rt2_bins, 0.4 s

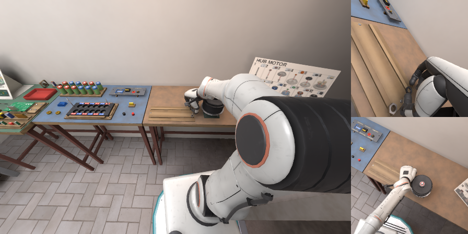R 560 -49 852, 4 -13 -99, 96 27 0, 14, tips 24 41 154, 24 92 157, 9 62 106, -14 57 94, -30 56 84. Base. Head -9 49. Camera 18 144 1415, 65 -10 -75, -15 -99 0

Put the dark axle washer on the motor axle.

0 128 128 128 128 128 128 243 128 132 128 129 123 128 128 128 128 128 128 128 128 128 128 128 128 128 128 128
